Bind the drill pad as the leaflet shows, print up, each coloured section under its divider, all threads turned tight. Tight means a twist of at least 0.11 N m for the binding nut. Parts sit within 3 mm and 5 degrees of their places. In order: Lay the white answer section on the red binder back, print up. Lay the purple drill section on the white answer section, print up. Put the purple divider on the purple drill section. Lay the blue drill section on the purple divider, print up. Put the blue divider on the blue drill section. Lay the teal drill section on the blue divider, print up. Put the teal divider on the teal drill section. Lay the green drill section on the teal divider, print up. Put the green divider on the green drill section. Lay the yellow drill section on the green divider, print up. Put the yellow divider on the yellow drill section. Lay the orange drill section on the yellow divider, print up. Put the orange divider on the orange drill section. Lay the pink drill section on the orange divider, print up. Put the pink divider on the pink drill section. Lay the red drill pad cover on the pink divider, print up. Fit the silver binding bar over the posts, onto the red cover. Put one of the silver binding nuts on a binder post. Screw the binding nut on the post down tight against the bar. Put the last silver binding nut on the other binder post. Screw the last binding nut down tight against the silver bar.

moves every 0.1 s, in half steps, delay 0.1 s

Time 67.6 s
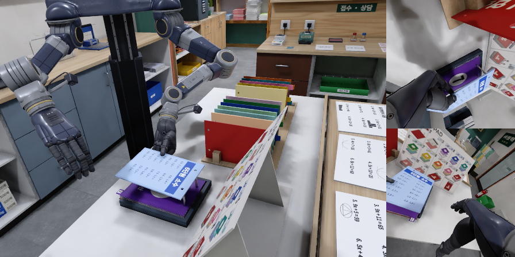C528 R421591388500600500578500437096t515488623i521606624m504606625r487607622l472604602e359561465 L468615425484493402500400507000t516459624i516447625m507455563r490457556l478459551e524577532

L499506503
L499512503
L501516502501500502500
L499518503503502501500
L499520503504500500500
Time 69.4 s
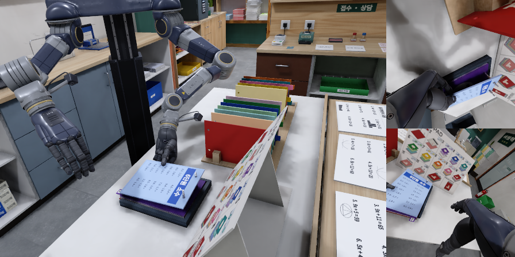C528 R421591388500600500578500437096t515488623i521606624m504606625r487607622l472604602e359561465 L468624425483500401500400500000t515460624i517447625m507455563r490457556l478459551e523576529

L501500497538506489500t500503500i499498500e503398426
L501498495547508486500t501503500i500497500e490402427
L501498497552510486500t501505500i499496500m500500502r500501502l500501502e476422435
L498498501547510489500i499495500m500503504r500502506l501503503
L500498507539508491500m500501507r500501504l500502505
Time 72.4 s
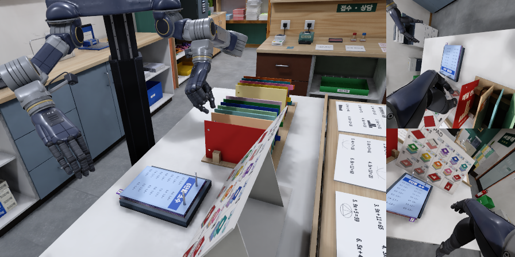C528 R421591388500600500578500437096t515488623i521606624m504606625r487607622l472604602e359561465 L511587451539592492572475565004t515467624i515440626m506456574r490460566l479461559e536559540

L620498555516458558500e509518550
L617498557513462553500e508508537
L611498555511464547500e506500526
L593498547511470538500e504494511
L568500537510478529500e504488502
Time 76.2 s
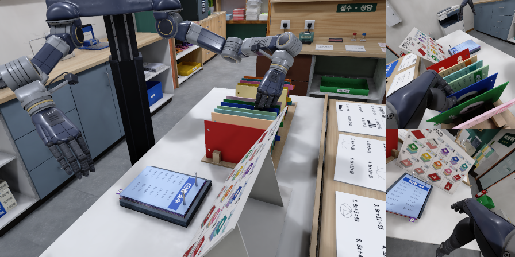C528 R421591388500600500578500437096t515488623i521606624m504606625r487607622l472604602e359561465 L548600471474596512541500591000t515461625i517446626m506456574r490460566l479461559e536568552

L498474501t501491496i501510496m500500498r500500499l500500499
L497438502t502481492i503517492m500500497r500500497l501500498
L497402502t503475489i504520490m500500497l501499497e516448491
L497374502t503474489i504518491m500500497r500500497e518430487
L497362502m500500497r500500497l501500498e514422480
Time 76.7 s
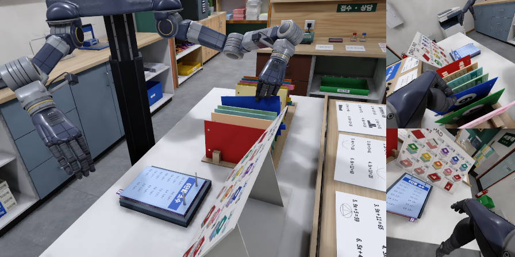C528 R421591388500600500578500437096t515488623i521606624m504606625r487607622l472604602e359561465 L548585471475596512541500591000t515461624i517450625m506456571r490460563l479461557e539558551

L492358498499502498500t504477490m500500497r500500497l500500498e509418472
L485364495498504497500t504479491i504521490m500500497r500500497l500500498e503418466
L472386488496510493500e498428464
L459410478492516486500m500500497r500499497l500499498
L442440469488526475500
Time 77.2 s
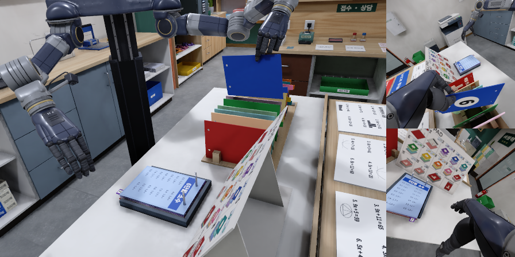C528 R421591388500600500578500437096t515488623i521606624m504606625r487607622l472604602e359561465 L545550469479597510545500589000t514459624i517449625m506456567r490460559l479460554e540538544

L429466463483538463500m500500497l500499498
L419486457478548455500m500499498r499499498
L415496455476552451500e489494474
L414502456475554450500e489494474
L414502460472558449500m500500499r500498499l500499499e489498474
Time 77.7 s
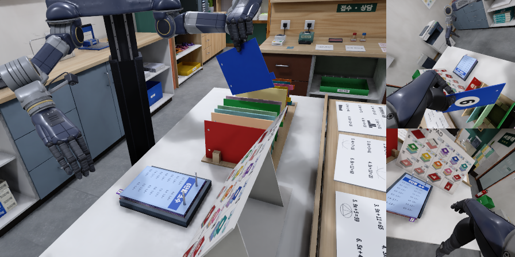C528 R421591388500600500578500437096t515488623i521606624m504606625r487607622l472604602e359561465 L526544456519598492576491565000t515459624i517449625m506455563r490458556l478459551e537535536

L415506462472558449500
L415512462474558448500
L415526462474558448500
L418542463475558450500e489522474
Re503496498 L420562466475560450500e490530483
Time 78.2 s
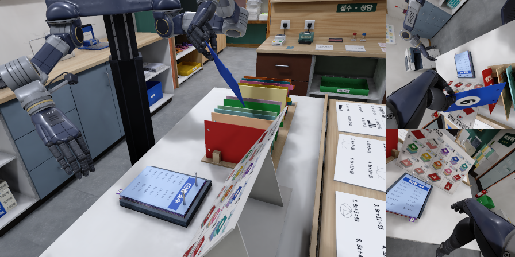C528 R421591388500600500578500437096t515488623i521606624m504606625r487607622l472604602e359561465 L504548443546573450589460523000t515459624i517449625m506455563r490457555l478458550e534538529

L420582466475560450500e492544486
L421600465476560451500e489552486
L421608465476560451500e488554488
L425612467476560451500e487550489
L430616472476560451500
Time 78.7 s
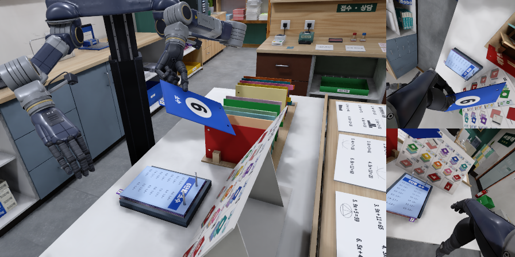C528 R421591388500600500578500437096t515488623i521606624m504606625r487607622l472604602e359561465 L482572432533537413564424492000t515459624i517449625m506455563r490457555l478458550e531550525

L441614474477556453500
L454610481480552458500
L473600486484542465500t505479491
L488586491487532473500
L496564498493520483500
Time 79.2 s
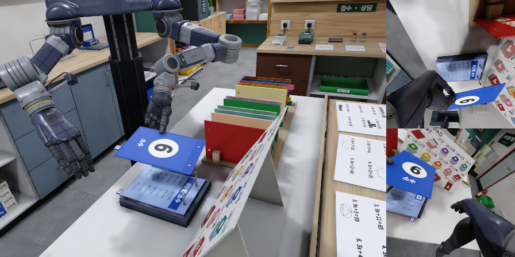C528 R421591388500600500578500437096t515488623i521606624m504606625r487607622l472604602e359561465 L468600425497513401524404487000t515459624i517449625m506455563r490457555l478458550e527562525

L501544502497510490500
L504526502498504497500
L502512503
hold
hold
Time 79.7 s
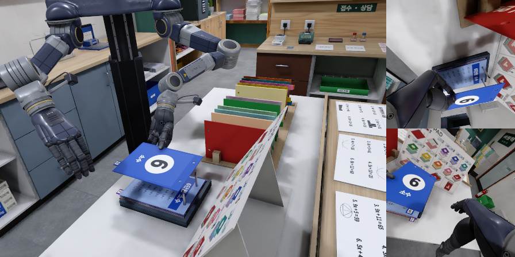C528 R421591388500600500578500437096t515488623i521606624m504606625r487607622l472604602e359561465 L467609425490510401518402489000t515459624i517449625m506455563r490457555l478458550e527565526

hold
hold
L503498501
hold
hold
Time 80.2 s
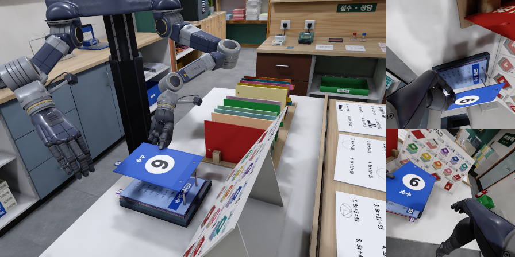C528 R421591388500600500578500437096t515488623i521606624m504606625r487607622l472604602e359561465 L468609425491510401518402489000t515459624i517449625m506455563r490457555l478458550e527565526

hold
hold
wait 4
L499502503
L499508503499498503500
L499514503499498505500
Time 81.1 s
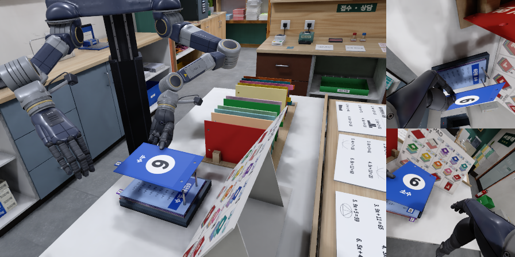C528 R421591388500600500578500437096t515488623i521606624m504606625r487607622l472604602e359561465 L468609425491510401518402489000t515459624i517449625m506455563r490457555l478458550e527566526

L499518503500498507500
L499522503t506478491
L499520503
L499514503
L499508503
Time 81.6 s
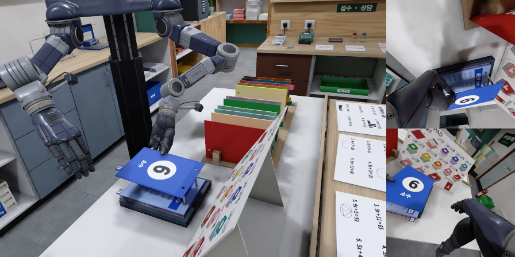C528 R421591388500600500578500437096t515488623i521606624m504606625r487607622l472604602e359561465 L468614425492510401522403489000t515459624i517449625m506455563r490457555l478458550e526569528

L498508501
L498512501
L498516504501500502500
L499518503503500501500
L501518502504500500500
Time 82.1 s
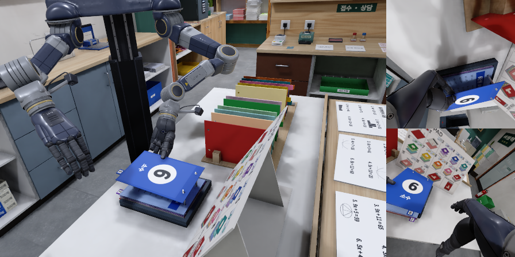C528 R421591388500600500578500437096t515488623i521606624m504606625r487607622l472604602e359561465 L467618425492510401522403488000t515459624i517449625m506455563r490457555l478458550e525571528

L500518500504500500500
L500516500504500500500
L499516503504500500500
L501510502504500500500
L500506500
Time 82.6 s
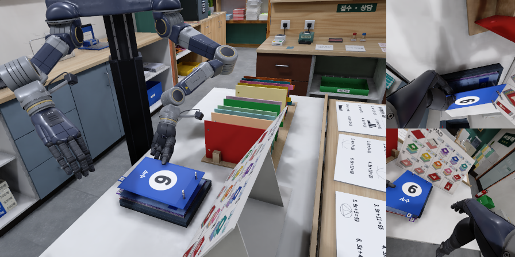C528 R421591388500600500578500437096t515488623i521606624m504606625r487607622l472604602e359561465 L468623425492515401522404484000t515459624i517449625m506455563r490457555l478458550e524571526

hold
L499500503
hold
hold
hold
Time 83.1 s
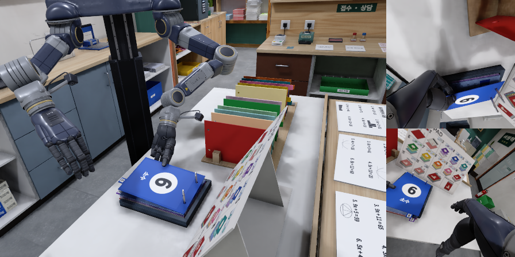C528 R421591388500600500578500437096t515488623i521606624m504606625r487607622l472604602e359561465 L468624425492515402522404483000t515459624i517449625m506455563r490457555l478458550e524571526

L499498503502500499500t503489496i502511496
L500498500505502497500t499500500i500501500
L500498500513510487500t500502500i500499500
L502500499524520477500t500503500i499498499
L501498497531526470500t501503500i499496500
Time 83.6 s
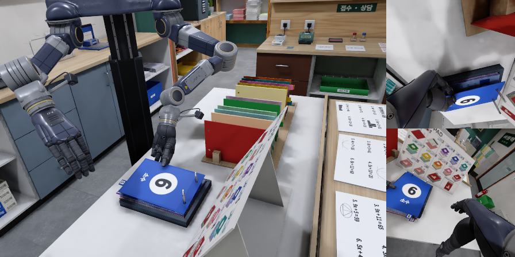C528 R421591388500600500578500437096t515488623i521606624m504606625r487607622l472604602e359561465 L468625425486526404511405472000t514463624i517448626m506455563r490457555l478458550e524561520

L502496496535526468500t501505500i498488501m500501503r500501502l500501501
L500496500530522473500t501505500i498486500m500501507r500504504l501502505
L501498506523518480500t500503500i498486499m500502507r500501505l500501504
L507498519514510489500t499500500i500497497m500500506r500501503l501502504
L513496530t500499500i500500499m500500505r500499504l500501504
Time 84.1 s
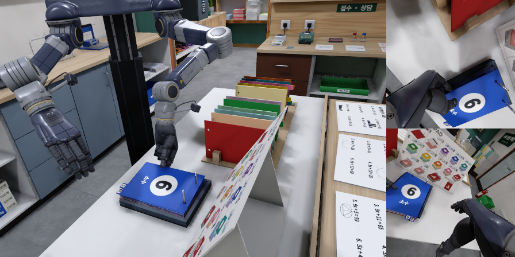C528 R420591388500600500578500437096t515488623i521606624m504606625r487607622l472604602e359561465 L468625426478551417484414451005t515468624i515437625m506457570r490459560l478460555e519549510

L512490532500498500500t500499500i500502500m500500502r500500504l501501504
L511476526497494502500i500503501m500500502
L503452517492484507500r500500502
L498430508488472512500l500500501e513470511
L493416504485458518500r500501501
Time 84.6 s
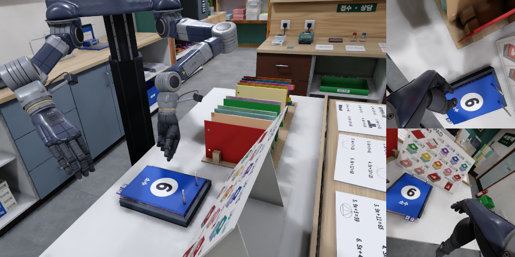C528 R421591388500600500578500437096t515488623i521606624m504606625r487607622l472604602e359561465 L471615431486547413494412454003t515467624i516440626m506457574r490459565l479461559e524544515

L492410502479446524500r500501501
L492412502475434529500m500500501
L492416502474426531500
L488430500476422535500
L489446497480422537500
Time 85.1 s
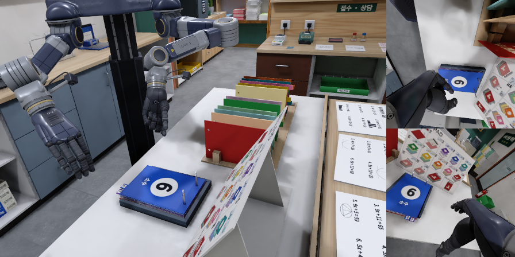C528 R421591388500600500578500437096t515488623i521606624m504606625r487607622l472604602e359561465 L470592431533530411539410484003t515467624i516440626m506457574r490460566l479461560e523543514

L492464498483424538500e467518468
L498478501487428540500e470516473
L511488507492432542500
L527492514499436545500
L546494524502440547500
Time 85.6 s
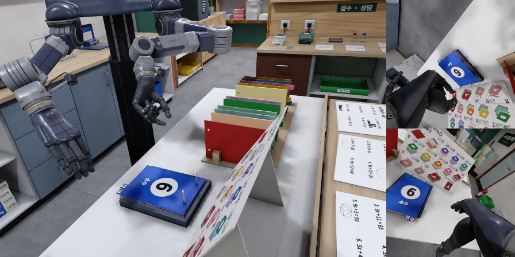C528 R420591388500600500578500437096t515488623i521606624m504606625r487607622l472604602e359561465 L473587433569545443567431528003t515467624i516440626m506457574r490460566l479461560e518548510

L563494532504444551500
L575494537508448553500
L582492537512450556500e544530562
L587492537514452559500e539530566
L588494534513456562500e531536565
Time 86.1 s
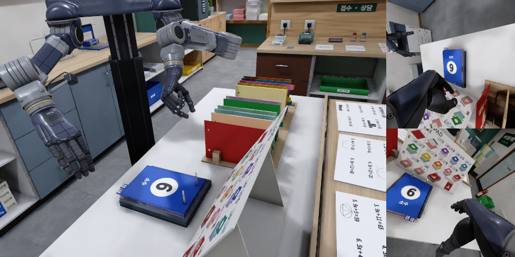C528 R421591388500600500578500437096t515488623i521606624m504606625r487607622l472604602e359561465 L493587444555582483573464559003t515467624i516440626m506457574r490460566l479461560e529557525

L588496532514456564500e523536559
L592496530515456565500e515532549
L592496527516458563500e508528542
L594498526513462557500e506518529
L595498523511466549500e505508520
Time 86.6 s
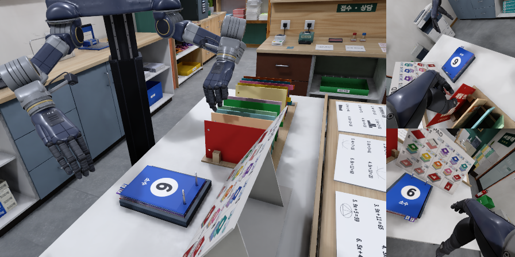C528 R421591388500600500578500437096t515488623i521606624m504606625r487607622l472604602e359561465 L516587452500600507556494583003t515467624i516440626m506457574r490460566l479461560e533565538

L592500522509470539500e506498510
L586500519508480525500e506486503
L579502516505488516500e507478496
L563514512502492508500
L547526509
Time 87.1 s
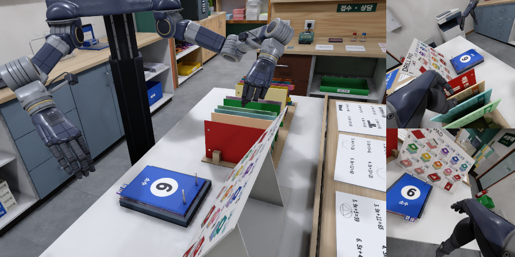C528 R421591388500600500578500437096t515488623i521606624m504606625r487607622l472604602e359561465 L538588456475596511541501591003t515467624i516440626m506457574r490460566l479461560e535563540

L526528505
L511522503
L501512502
hold
L497498502500500500500
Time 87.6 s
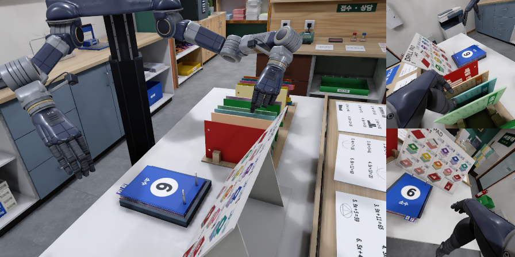C528 R421591388500600500578500437096t515488623i521606624m504606625r487607622l472604602e359561465 L542593457475596511541500591003t515467624i516440626m506457574r490460566l479461560e534564540

L498498504
hold
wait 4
L496498500
hold
hold
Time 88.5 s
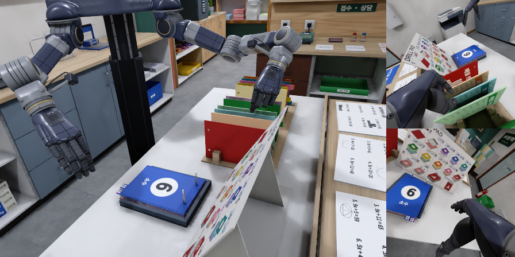C528 R421591388500600500578500437096t515488623i521606624m504606625r487607622l472604602e359561465 L542593457475596511541500591003t515467624i516440626m506457574r490460566l479461560e534564540

hold
L497504502
L495512503
L495522503
L498528504
L499524503
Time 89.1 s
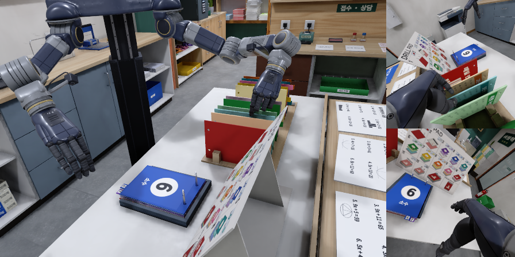C528 R421591388500600500578500437096t515488623i521606624m504606625r487607622l472604602e359561465 L542598457475596511541500591003t515467624i516440626m506457574r490460566l479461560e534566540

L498516501
hold
L497502502
hold
hold
Lt500496500i501505500
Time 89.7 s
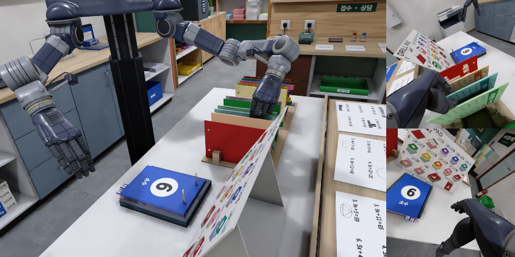C528 R421591388500600500578500437096t515488623i521606624m504606625r487607622l472604602e359561465 L542601457475596511541500591003t515467624i516440626m506457574r490460566l479461560e533568540

Lt500495500i501506500
Lt500495500i501507500
Lt500495500i501506499
L498496501t500495500i500503499
L497488502t501493497i501509497m500500499
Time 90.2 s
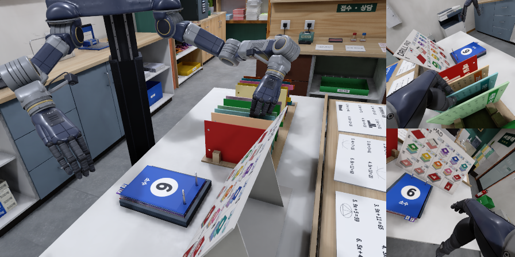C528 R421591388500600500578500437096t515488623i521606624m504606625r487607622l472604602e359561465 L542600457475596511541500591000t515462625i517446626m506457575r490460566l479461560e533567540

L497476502t502482492i503520492m500500497r500500498l500499498
L499442503t503473486i506530484r500500497l501500497
L498406501t504470485i506531483m500500497r500500497l501499497e515448486
L497376502m500500497r500500497l501499497e516432484
L495362503501502497500m500500497r500500497e511422475
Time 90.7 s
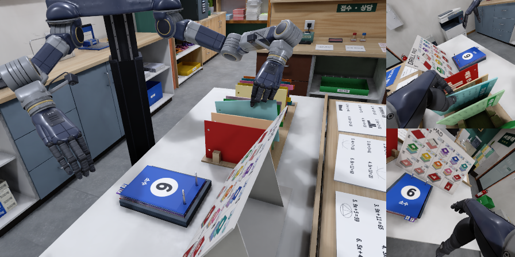C528 R421591388500600500578500437096t515488623i521606624m504606625r487607622l472604602e359561465 L542582457475596511541500591000t515461624i517448625m506457570r490460562l479460556e536558539

L490356499499506494500i506529484m500500497r500500497l500500498e505412469
L482360492495510491500m500500497r500500497l500500498e498410469
L466378485490516483500
L449400477483526471500m500500497r500499498l500499498
L432430468478536459500
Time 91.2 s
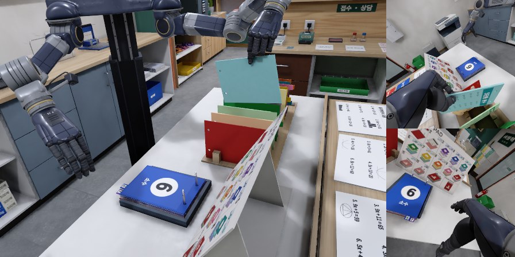C528 R421591388500600500578500437096t515488623i521606624m504606625r487607622l472604602e359561465 L536548453490599505553501585000t514460624i517448625m506457566r490460558l479460553e536538532

L422456462474542452500
L415482462471548447500m500499498r499499499l500499499e490496483
L413496463469552444500
L412506466469552444500
L413516467470554446500m500499499r500499499l500500499
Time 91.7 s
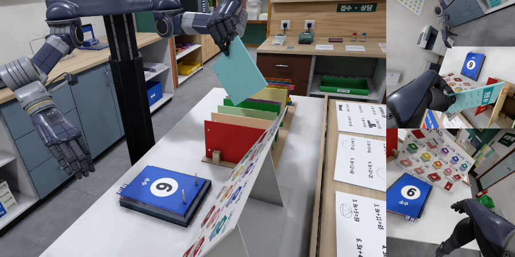C528 R421591388500600500578500437096t515488623i521606624m504606625r487607622l472604602e359561465 L515543441534590473582485555000t514460624i517448625m506456563r490458557l478458552e533537527

Re504500500 L414532472470554446500e493524488
Re506500499 L413550475472554445500e496532493
L414572476472554445500e494544494
L415592478473556446500e494554497
L416606480475556445500e493556500
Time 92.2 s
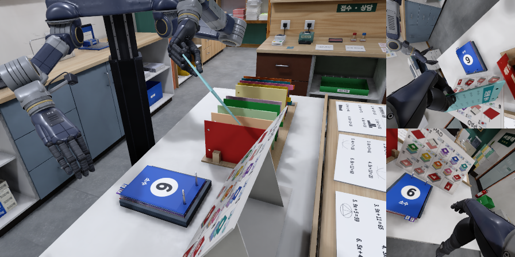C528 R421591388500600500578500437096t515488623i521606624m504606625r487607622l472604602e359561465 L493558432548554430584450519000t514460624i517448625m506455562r490458556l478458551e531547525

L417614481476556444500
L419620485476556444500
L426620485476556444500t506470485r500499500
L442618488476556444500
L458614492477554446500e493534509
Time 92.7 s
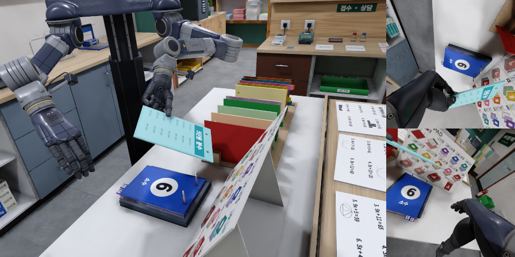C528 R421591388500600500578500437096t515488623i521606624m504606625r487607622l472604602e359561465 L471588426520515403551414498000t514460624i517448625m506455562r490457556l478458551e528561525

L478604499481548451500
L494588501483540459500
L504566500487528470500
L505546501492518479500
L505526501496510489500
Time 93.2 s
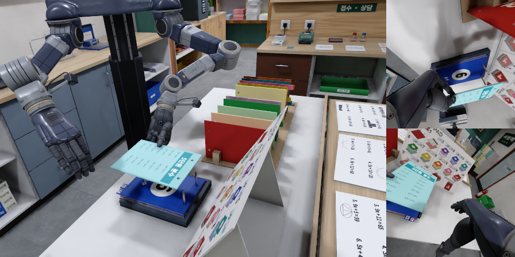C528 R421591388500600500578500437096t515488623i521606624m504606625r487607622l472604602e359561465 L466609425489499401518402499000t514460624i517448625m506455562r490457556l478458551e527567528

L503510501498504497500
hold
L501498502500500500500
L501498502t507470485
hold
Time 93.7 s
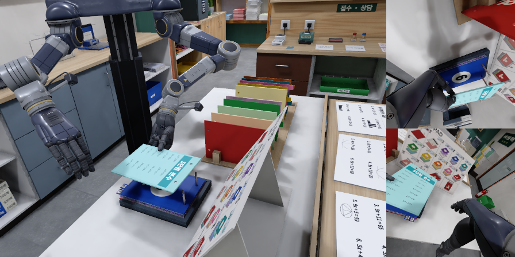C528 R421591388500600500578500437096t515488623i521606624m504606625r487607622l472604602e359561465 L467611425487498401516401500000t514460624i517448625m506455562r490457556l478458551e528567528

hold
hold
L501498502
hold
hold
L501498502
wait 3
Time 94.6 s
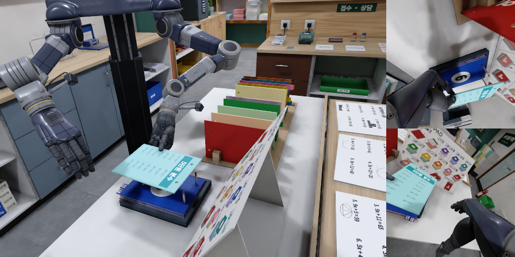C528 R421591388500600500578500437096t515488623i521606624m504606625r487607622l472604602e359561465 L467611425487498401516401500000t514461624i517448625m506455562r490457556l478458551e528567528

hold
hold
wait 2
L499496503500498500500t508470485i506528485
L499496503499496503500
L499502503501494506500
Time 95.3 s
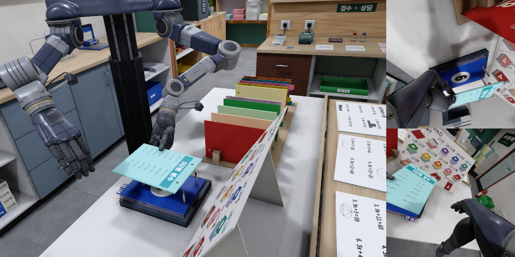C528 R421591388500600500578500437096t515488623i521606624m504606625r487607622l472604602e359561465 L467610425488498401517401500000t515461624i517448625m506455562r490457556l478458551e528567529

L500508504502492508500
L499512503501492506500
L501512502500494504500
L501506502499496503500
L501500502
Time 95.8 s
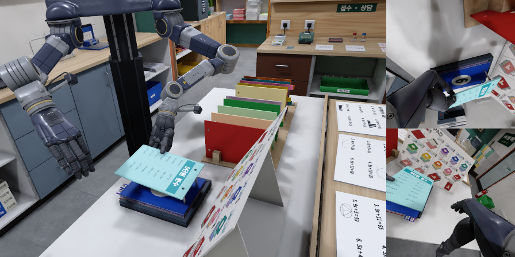C528 R421591388500600500578500437096t515488623i521606624m504606625r487607622l472604602e359561465 L468613425494499400522403499000t515461624i517448625m506455562r490457556l478458551e526571530

hold
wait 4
L499506503496500493500
L498512501493502488500
L497508502494502490500
L499502503496500493500
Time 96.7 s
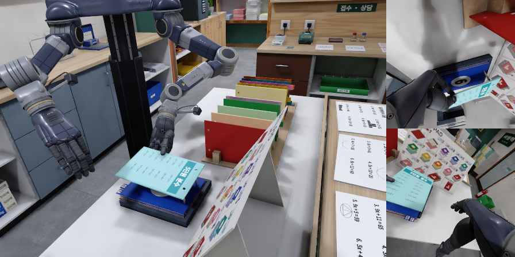C528 R421591388500600500578500437096t515488623i521606624m504606625r487607622l472604602e359561465 L467615425494497400517401502000t516461624i517448625m506455562r490457556l478458551e525574530

L499500503
L499502503
L501506502
L501512502500500500500
L499516503502500499500
